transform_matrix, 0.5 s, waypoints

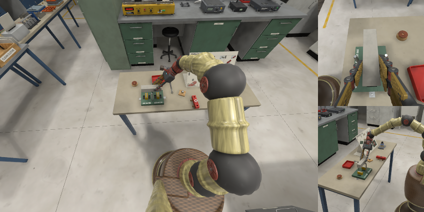R 603 279 916, -10 63 -77, 99 17 1, 39. Base. Camera 46 200 1557, 51 5 -86, 10 -100 0
matrix: -0.136 0.986 -0.098 0.603 0.759 0.168 0.629 0.279 0.637 0.011 -0.771 0.916; gripper: 0.039
base: 0.000 0.000 0.000

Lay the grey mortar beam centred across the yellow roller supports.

matrix: -0.139 0.986 -0.094 0.602 0.753 0.167 0.637 0.278 0.643 0.018 -0.766 0.865; gripper: 0.028
